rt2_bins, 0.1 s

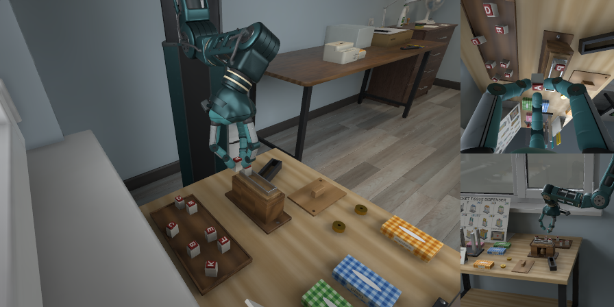R 459 200 150, 21 14 -97, -32 95 7, 21, tips 0 -19 152, 18 10 153, -14 8 150. Base. Camera 943 224 470, -85 -8 -53, -8 100 -2

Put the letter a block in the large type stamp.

0 122 135 127 128 127 122 245 128 128 128 128 128 128 128 128 128 128 128 128
